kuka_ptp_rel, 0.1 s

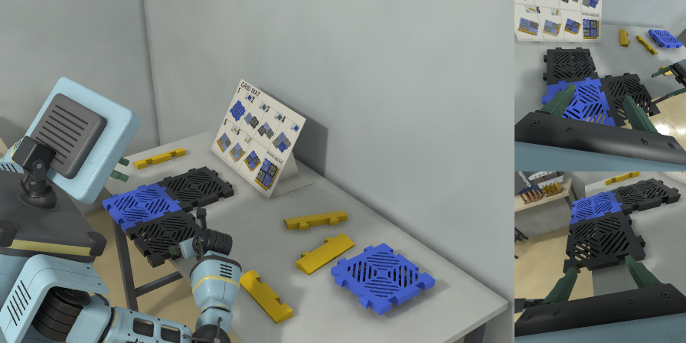R joints 83 24 -57 98 -92 57 -35, 511 56 868, 1 85 -53, 100 -2 -1, 88. L joints 12 68 36 134 -102 60 8, 467 368 986, 74 -35 -57, -43 -90 0, 88. Torso joints 353. Base. Camera -112 -1285 1978, 47 72 -51, 83 -56 -3

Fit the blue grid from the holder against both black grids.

R: PTP_REL {A1 -0.05, A2 -0.02, A3 0.11, A4 -0.43, A5 0.34, A6 0.06, A7 -0.48}
L: PTP_REL {A1 0.23, A2 0.62, A3 -0.68, A4 -0.18, A5 -0.20, A6 -0.45, A7 0.42}
SET_base({forward 2.3, left -1.4, turn_left 0.15})
